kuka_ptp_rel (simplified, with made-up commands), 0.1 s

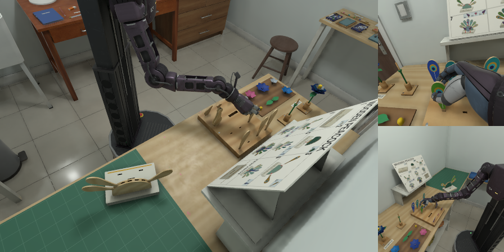R joints 16 12 -2 81 -7 -35 82, 622 -241 100, 68 38 -63, 55 -83 9, 24, tips 13 21 104, 20 57 105, 5 58 105, -8 33 55, -18 33 50. Torso joints 792. Base. Camera 370 -958 791, -2 63 -78, 99 13 8

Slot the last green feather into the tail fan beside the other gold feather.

PTP_REL {A1 0.05, A2 0.07, A3 0.00, A4 -0.05, A5 0.09, A6 0.01, A7 -0.03}
GRIP(22.5)
SET_thumb({thumb_x 0.0, thumb_y 1.5, thumb_z 0.5})
SET_index({index_x 0.0, index_y -2.0, index_z 0.0})
SET_middle({middle_x 0.0, middle_y -2.5, middle_z 0.0})
